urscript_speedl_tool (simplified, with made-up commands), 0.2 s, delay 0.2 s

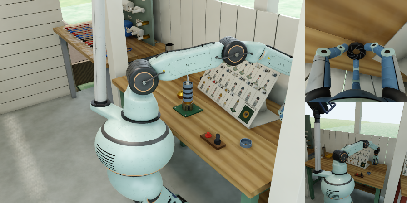R 612 839 1254, 0 100 0, -34 0 94, 46, tips 0 -30 146, 27 16 146, -28 16 146. Base. Camera 880, -3 49 87, 100 6 0

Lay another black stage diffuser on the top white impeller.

speedl(in_tool([0.175, 0.031, -0.143, 0.00, 0.00, 0.00]), a=5)
rq_move(199)
set_thumb([0.000, 0.000, 0.000])
set_index([0.000, 0.000, 0.000])
set_middle([0.000, 0.000, 0.000])
set_base([0.000, 0.000, 0.00])
